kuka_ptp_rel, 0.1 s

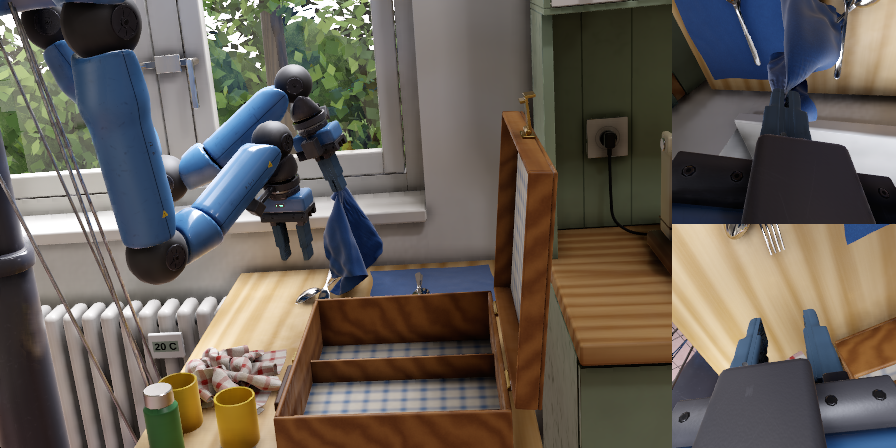R joints -26 -1 119 0 -110 -17, 404 -60 148, 13 6 -99, 67 -74 4, 36. L joints -20 20 107 0 -109 -122, 553 41 235, 29 -11 -95, -57 78 -26, 2. Torso joints 770. Base. Camera -185 -1514 659, 41 87 -28, 89 -45 -10

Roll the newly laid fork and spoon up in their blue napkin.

L: PTP_REL {A1 0.14, A2 0.27, A3 0.22, A4 -0.08, A5 0.19, A6 -0.20}
L: GRIP(0.0)
